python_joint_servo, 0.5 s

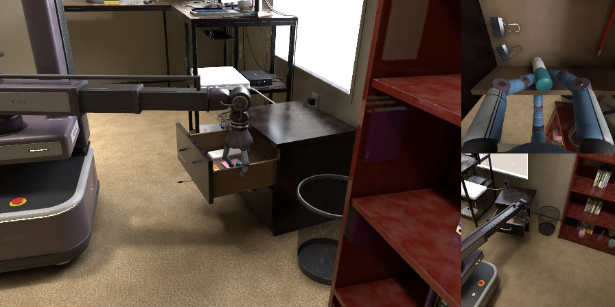R joints -76 163 193 0 -90 6, 247 770 85, 0 0 -100, 34 94 0, 34, tips 0 -14 147, 22 15 149, -29 17 147. Torso joints 80. Camera 1337 480 675, -88 21 -43, 23 97 1
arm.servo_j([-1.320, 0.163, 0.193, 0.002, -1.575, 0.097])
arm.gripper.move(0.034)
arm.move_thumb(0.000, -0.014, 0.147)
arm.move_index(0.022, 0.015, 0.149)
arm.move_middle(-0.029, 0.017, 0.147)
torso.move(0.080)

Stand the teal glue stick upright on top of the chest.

arm.servo_j([-1.320, 0.163, 0.193, 0.001, -1.576, 0.097])
arm.gripper.move(0.019)
arm.move_thumb(0.000, -0.008, 0.144)
arm.move_index(0.018, 0.010, 0.148)
torso.move(0.132)
